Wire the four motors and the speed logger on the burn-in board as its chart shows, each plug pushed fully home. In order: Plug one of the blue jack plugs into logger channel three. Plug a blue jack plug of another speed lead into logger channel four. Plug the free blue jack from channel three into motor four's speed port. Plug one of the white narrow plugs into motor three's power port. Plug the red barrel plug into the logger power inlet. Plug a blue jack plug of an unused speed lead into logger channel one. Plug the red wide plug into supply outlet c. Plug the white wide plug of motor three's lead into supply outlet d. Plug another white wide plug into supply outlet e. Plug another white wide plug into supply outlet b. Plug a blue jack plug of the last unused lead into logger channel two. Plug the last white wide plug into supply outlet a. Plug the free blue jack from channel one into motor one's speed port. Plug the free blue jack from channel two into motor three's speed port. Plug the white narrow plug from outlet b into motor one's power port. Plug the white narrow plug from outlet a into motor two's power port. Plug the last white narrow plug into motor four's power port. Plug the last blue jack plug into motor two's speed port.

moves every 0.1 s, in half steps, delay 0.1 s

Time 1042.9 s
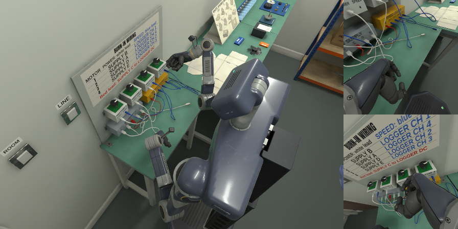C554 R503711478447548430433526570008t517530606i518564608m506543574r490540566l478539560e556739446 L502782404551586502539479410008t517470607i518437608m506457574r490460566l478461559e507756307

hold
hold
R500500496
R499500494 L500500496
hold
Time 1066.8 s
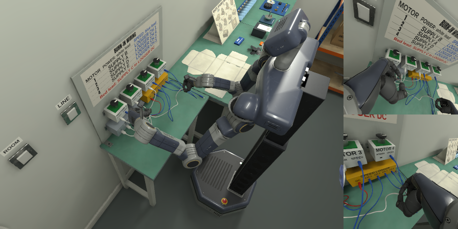C554 R526757483457590499499500600000t518539607i519551608m507545563r490543556l478542551e609754480 L472711409536549579593474473011t517471606i517435608m507456574r490460566l478461560e529739363

R522518494500532504500
R518516494499524503500
R514512496499520503500
R511510498501514502500
R506506499500508500500
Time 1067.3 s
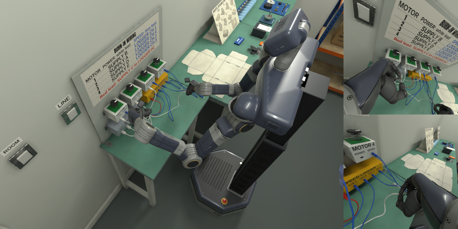C554 R530761482454588512525500597000t518539607i519551608m507545563r490543556l478542551e608754478 L472711409536549579593474473011t517471606i517435608m507456574r490460566l478461560e529739363

hold
hold
R503498501500500500500
hold
hold
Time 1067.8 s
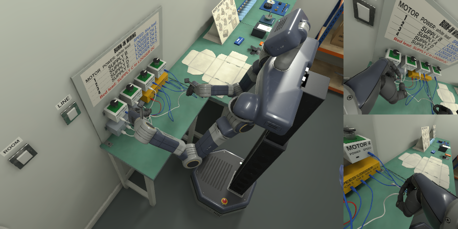C554 R531762482455588513528500596000t518538607i519551608m507545563r490543556l478542551e608754478 L472711409536549579593474473011t517471606i517435608m507456574r490460566l478461560e529739363

R504490500e499500491
R505478501e500502477
R507466500e500502461
R508458498e497500446
R503452494e489496437
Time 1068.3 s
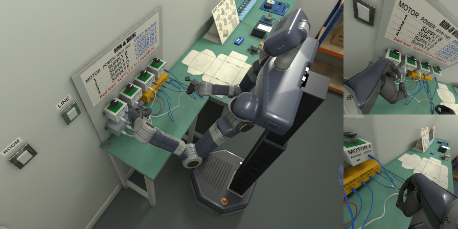C554 R531758482455588513527500596000t518539607i519551608m507545563r490543556l478542551e608754473 L472711410537549579593474473011t517471606i517435608m507456574r490460566l478461560e529739363

R498452485501502502500e481492432
R487466470501504502500e476486435
R480486461500506500500e475484445
R479504464500508500500e478484462
R482514473500510500500e484488477
